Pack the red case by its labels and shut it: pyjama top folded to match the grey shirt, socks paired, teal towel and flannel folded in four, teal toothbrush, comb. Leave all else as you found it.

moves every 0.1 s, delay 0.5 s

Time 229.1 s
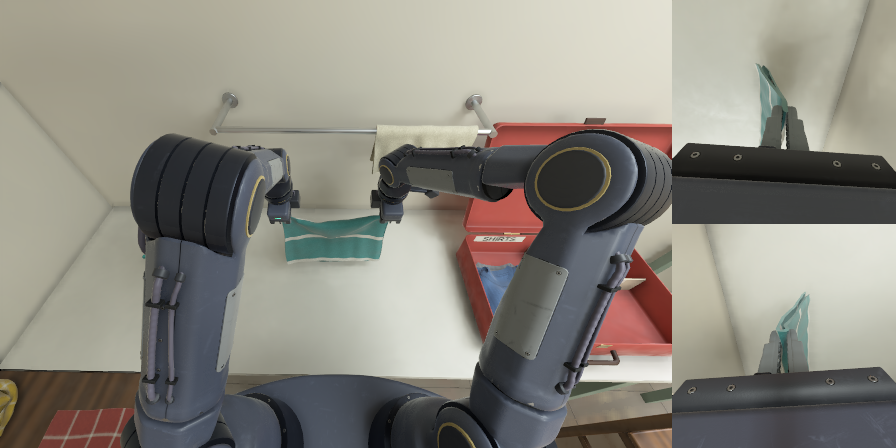C550 R533644376500597525501525403007e565547302 L467644375500597524499476597005e471544295 E500550

R499509505 L500509505e508511510
R499513506 L500513506e502510512
R499513504 L500513504e500508511
R499512500 L500512500e500506508
R499511497500500500500 L500511497e500504505
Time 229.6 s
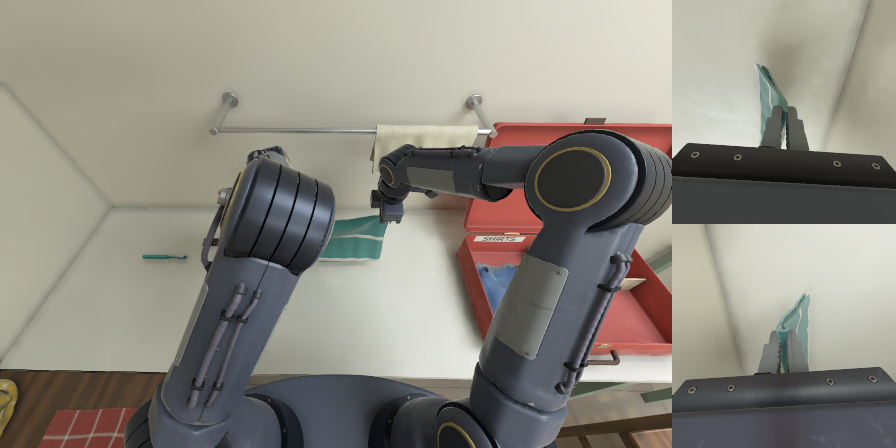C550 R533644376500597525501525403007e565546302 L467645376500597525499475597005e487550295 E500550

R500510490 L499510490e500501500
R500509483 L499509483e500497495
R499509478501500500500 L500509478501501500500e500494492
R499510476502500500500 L500510476e500493491
R499512476 L500513476501500500500e499494493
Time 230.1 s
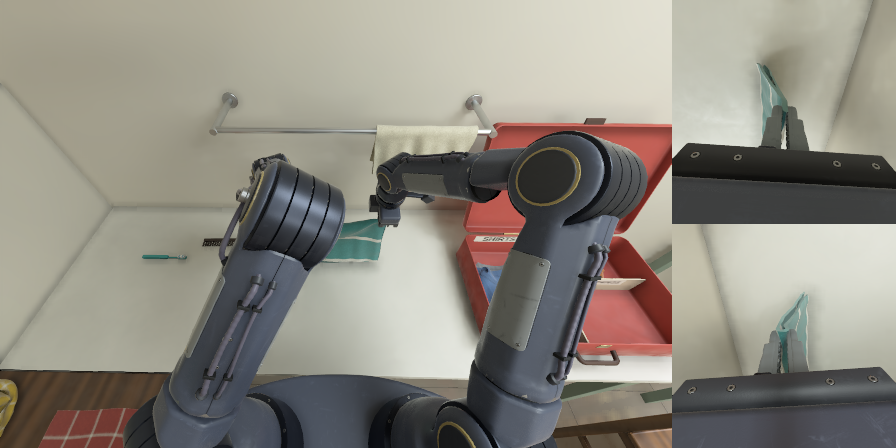C550 R532652378500597525501525403007e563550307 L467652378500597524499476597005e489555299 E500550

R500514478502500500500 L499514478501500500500e497495495
R500515479502500500500 L500515479502500500500e496495497
R499515479502500500500 L500516479502500500500e494495499
R499517479502500500500 L500517479502500500500e490495502
R500518479502500500500 L499518479502500500500e486496504
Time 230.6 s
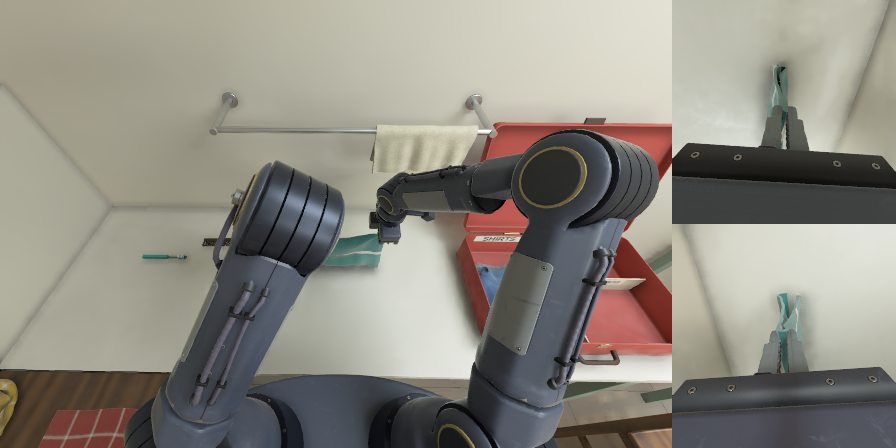C550 R532657369500597526501526403007e563548305 L467657368500597526500474597005e489552296 E500550

R500519479502500500500 L499518479502500500500e482495507
R499519479502500500500 L499519479503500500500e474495511
R499519479503500500500 L500519479503500499500
R499519478503500500500 L499519478503500499500
R499518478503500500500e416519489 L498518478503500500500
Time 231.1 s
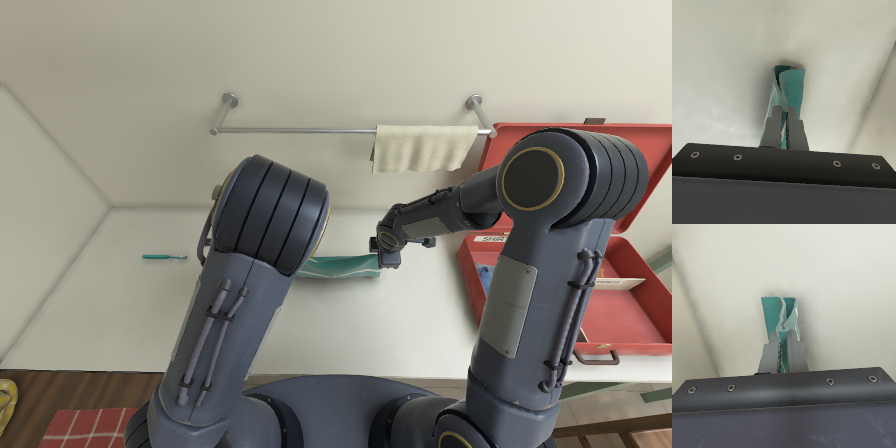C550 R533666358500595530501530405007e557546303 L468666358500596529500471596005e486549294 E500550

R500517480504500499500e419528488 L499516480503500500500
R501516481504500499500e434532490 L501516482504500500500
R502517482504500500500e446535493 L502517482504500500500
R501517482504500500500 L502517482504500500500e477524524
R501516483504500500500 L501516483504500499500e484525522
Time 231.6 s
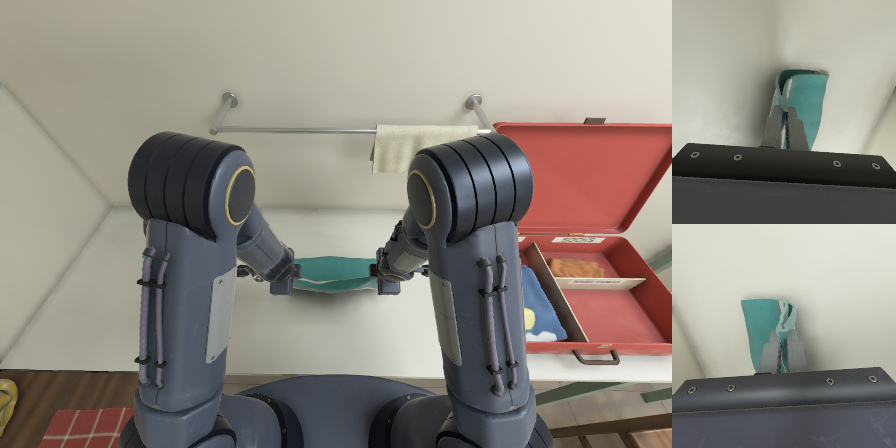C550 R532677347499594534501534406007e532547301 L467677346500594534499466594005e466547302 E500550

R501515483503500500500 L500515484504500499500e491525520
R501515484503500500500 L501514484504500500500e496525519
R500514486503500500500 L501514485504500500500e498526519
R500513486503500500500 L500513486503500500500e500526517
R501512487504500500500 L500511488503500500500e503525514
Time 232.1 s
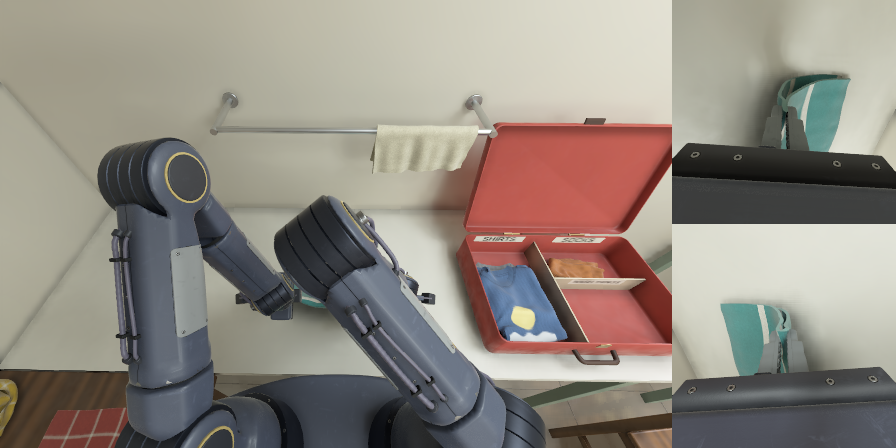C550 R533686337500591541501541409007e498564296 L468686337499592540499460592005e447556314 E500550

R502512488503500500500 L501511488503500500500e503525514
R501510490503500501500 L501510489503500500500
R500509491 L500509491503500500500
R500506493501500500500 L500505494
hold
